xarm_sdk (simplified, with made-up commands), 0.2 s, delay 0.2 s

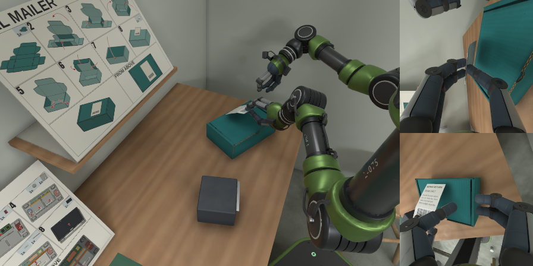R 616 -136 142, 18 38 -91, 11 -93 -36, 29, tips 0 -24 130, 12 22 131, -12 22 131. L 547 -16 151, 94 4 -35, -35 -1 -94, 0, tips 0 7 145, 12 -7 146, -12 -6 147. Camera 62 541 740, 59 -41 -70, -58 -82 -1
right.set_servo_cartesian([616.2, -136.2, 141.7, -158.2, -12.0, 2.1])
right.set_gripper_position(198)
right.move_thumb(0.0, -24.0, 129.6)
right.move_index(11.5, 22.5, 130.7)
right.move_middle(-11.5, 22.4, 130.5)
left.set_servo_cartesian([546.7, -16.2, 151.5, -110.5, 0.2, -87.8])
left.set_gripper_position(0)
left.move_thumb(0.0, 6.9, 145.2)
left.move_index(11.5, -6.6, 146.2)
left.move_middle(-11.5, -5.9, 146.9)

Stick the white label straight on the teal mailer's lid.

right.set_servo_cartesian([615.3, -127.3, 140.0, -159.9, -11.3, 2.2])
right.set_gripper_position(203)
right.move_thumb(0.0, -24.6, 129.7)
right.move_index(11.5, 22.8, 130.8)
right.move_middle(-11.5, 22.7, 130.7)
left.set_servo_cartesian([546.9, -17.5, 144.9, -111.4, 0.3, -88.1])
left.move_thumb(0.0, -0.6, 141.7)
left.move_index(11.5, -0.1, 143.7)
left.move_middle(-11.5, 0.5, 144.1)
